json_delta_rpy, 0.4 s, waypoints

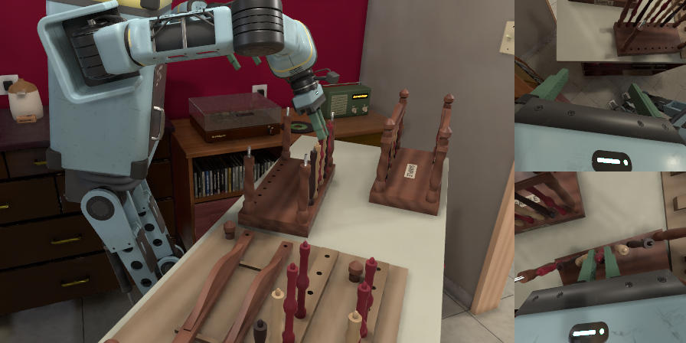R 516 -120 202, 38 -18 -91, -45 -89 -1, 16. L 339 350 296, 49 -42 -76, -64 -76 0, 110. Base. Camera 265 -1178 585, 7 90 -42, 100 -7 2

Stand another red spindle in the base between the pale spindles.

{"right": {"position": {"x": 0.0, "y": 0.0, "z": -6.0}, "rotation": {"roll": -0.4, "pitch": 0.2, "yaw": -0.3}, "grip": 0.00}, "left": {"position": {"x": 0.1, "y": 0.2, "z": 0.9}}, "base": {"forward": -0.7, "left": -0.4, "turn_left": 0.0}}
